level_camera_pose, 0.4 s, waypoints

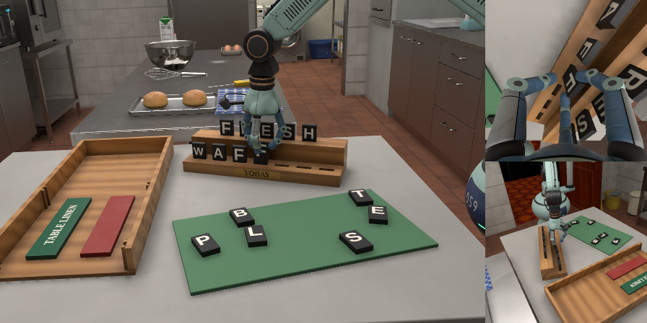R 29 397 1090, -4 100 6, 31 -5 95, 36, tips 0 -24 145, 24 12 146, -24 12 146. Base. Camera 481, -2 37 93, 100 4 0
R507599522496600506531495595036t500500500i500500500m500500500 B500500500

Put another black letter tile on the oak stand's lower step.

R505602521505598519530480593021i494499499m505499499
